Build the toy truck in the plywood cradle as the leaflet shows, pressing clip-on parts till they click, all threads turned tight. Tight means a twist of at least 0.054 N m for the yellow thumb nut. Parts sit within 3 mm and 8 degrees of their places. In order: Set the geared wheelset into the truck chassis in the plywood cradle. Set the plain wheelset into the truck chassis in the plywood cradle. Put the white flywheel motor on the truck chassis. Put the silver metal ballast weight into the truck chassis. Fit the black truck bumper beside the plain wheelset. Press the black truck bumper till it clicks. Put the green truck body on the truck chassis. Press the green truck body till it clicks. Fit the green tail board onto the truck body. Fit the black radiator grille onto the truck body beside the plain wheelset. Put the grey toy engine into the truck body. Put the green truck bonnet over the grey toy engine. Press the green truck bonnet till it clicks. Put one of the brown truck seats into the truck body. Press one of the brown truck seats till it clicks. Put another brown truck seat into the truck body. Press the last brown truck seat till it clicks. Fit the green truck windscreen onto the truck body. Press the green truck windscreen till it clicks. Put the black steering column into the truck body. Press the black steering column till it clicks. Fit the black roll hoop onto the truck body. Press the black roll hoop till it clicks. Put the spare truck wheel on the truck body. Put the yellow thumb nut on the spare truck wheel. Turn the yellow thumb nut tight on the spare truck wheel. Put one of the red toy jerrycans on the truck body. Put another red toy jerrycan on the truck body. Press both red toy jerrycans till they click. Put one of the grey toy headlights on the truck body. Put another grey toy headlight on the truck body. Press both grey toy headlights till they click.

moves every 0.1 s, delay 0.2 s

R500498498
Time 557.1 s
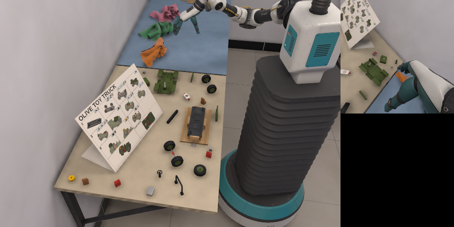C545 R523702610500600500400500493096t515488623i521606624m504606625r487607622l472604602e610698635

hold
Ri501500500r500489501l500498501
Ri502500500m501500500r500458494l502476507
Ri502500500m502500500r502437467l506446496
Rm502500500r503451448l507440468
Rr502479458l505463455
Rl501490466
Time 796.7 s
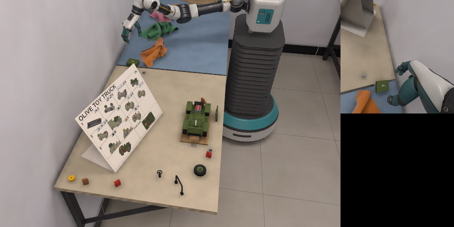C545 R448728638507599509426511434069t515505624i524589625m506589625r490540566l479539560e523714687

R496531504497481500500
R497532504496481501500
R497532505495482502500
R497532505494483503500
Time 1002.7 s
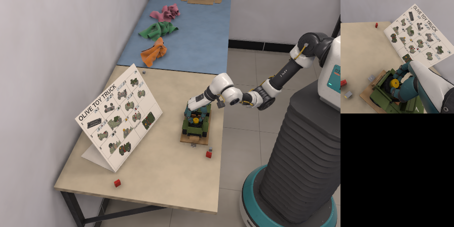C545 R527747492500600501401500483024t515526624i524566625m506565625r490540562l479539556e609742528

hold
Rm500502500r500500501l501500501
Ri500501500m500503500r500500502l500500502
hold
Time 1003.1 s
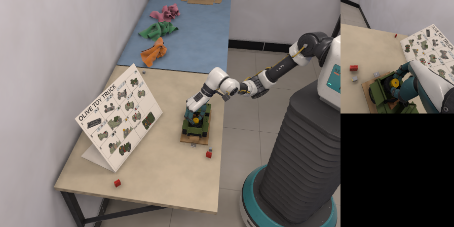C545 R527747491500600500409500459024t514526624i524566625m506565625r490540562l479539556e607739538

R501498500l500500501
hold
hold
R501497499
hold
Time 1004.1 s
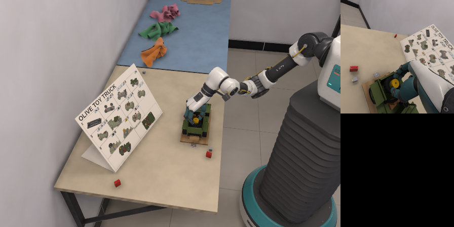C545 R527746491500600500408500460026t514526624i524567625m506567625r490540564l479539558e607739538

R501499500500508500500t501503499i500499499m500500499
R501499499500523500500t501511497i499496498m500497498r500500498l501500498
R501499499500537500500t502518495i499493498m500493497r500500497
R502498499501546501500t502520494i499492498m499492497r500500497l501500497
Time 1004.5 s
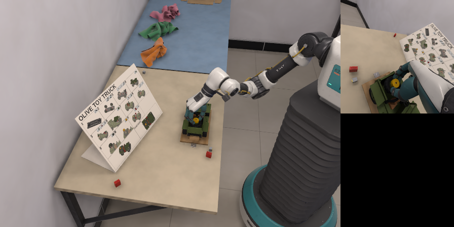C545 R528747491501600500406500465022t515527624i524564625m506564625r490541566l478539560e608739538

R501498499501548500500i499491497r500500497
R501498499501547500500t503519494m500492497r500500497l501500498
R501498499501543500500t502514496i499493498m500494498r500500498l500500498
R501497499501529501500t501505499i499498500m500498500r500500501l500500501
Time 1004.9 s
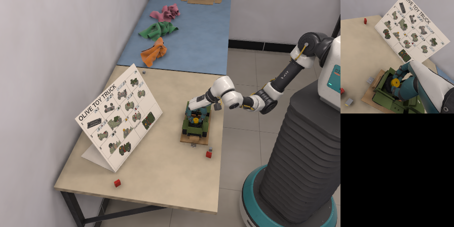C545 R528747491501600499403501525018t514530624i524563625m506563624r490540562l479539557e612743516

R501497499501515500500t501499500i500502500m500501500
R501498500500502500500t501497500i500503500m500503500
R501498500500493500500i500503500
R501498500500477500500
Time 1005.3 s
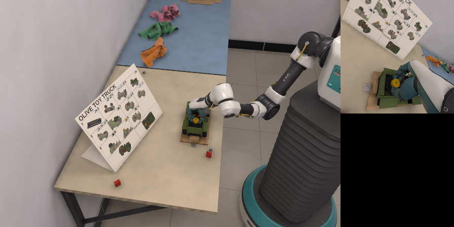C545 R528747491500600500418500557021t514528624i524564625m506564625r490540563l479539557e611741504

R501498500500463500500
R502498501500455501500i500501500m500501500r500500501l500500501
R502498501500453501500
R501498500500453500500
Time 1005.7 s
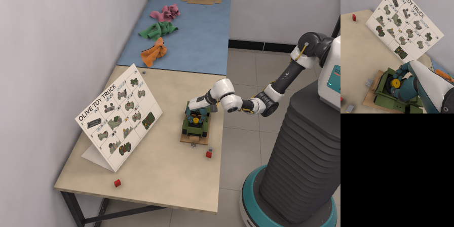C545 R528747491500600500401500517025t514527624i524567625m506567625r490540563l479539557e611743516

R501498499500456500500t501504500i500496500m500496500r500500502l500500502
R502498499499469500500
Rt501499500i500496500m500496500
R502498499499499500500t500503500i499500500m501500500
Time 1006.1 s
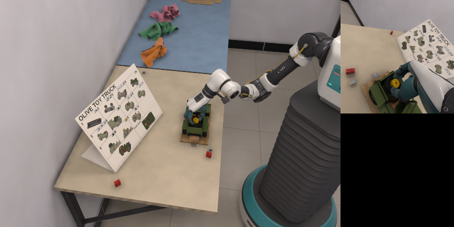C545 R528747491500600501408500460021t515528624i524564625m506564625r490540565l479539559e608739537

R501498499500507500500t500510497i499496498m500497498r500500498l500500498
R501498499500523500500t501518495i499493498m500493497r500500497
R501498499500538500500t502518494i499492497l501500497
R501498499500546500500t502518495i499491498m500491497r500500497
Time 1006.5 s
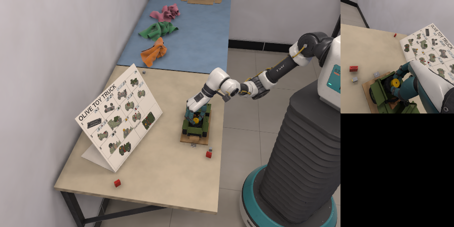C545 R528747491500600500405500470019t515530624i524563625m506563624r490540564l478539558e609741534

R501498499500548500500r500500497l501501498
R501498499501546500500l501500498
R501498499501543500500t502514496i499494498m499494498l500500499
R501498499501529501500t501505499i499498499m500498499r500500501
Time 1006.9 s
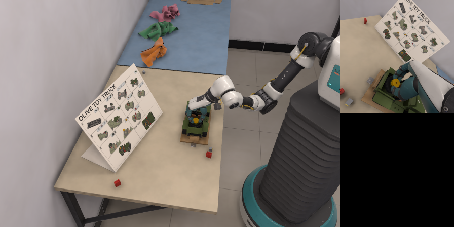C545 R528747491500600499406501533018t515530624i524563625m507563625r491540561l479540555e611743511

R501498500501514501500t500499500i500501500m500501500l500500501
R501498500501502500500t500497500i500503500m500503500
R501498500500493500500t501497500i500503500m500503500
R501498500500478500500
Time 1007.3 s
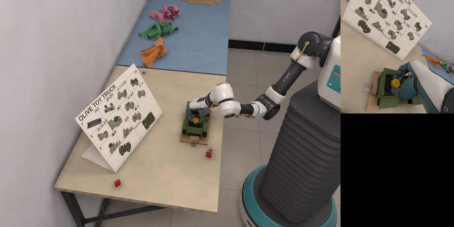C545 R528747491500600500417500556022t514528624i524564625m506565625r491540561l479540556e611741504

R501498500500463500500r500500501l500500501
R501498501500455500500i500501500m500501500r500500502l500500502
R502498500500453500500t500499500i500501500
R502498500500453500500i500501500r500500502l500500502
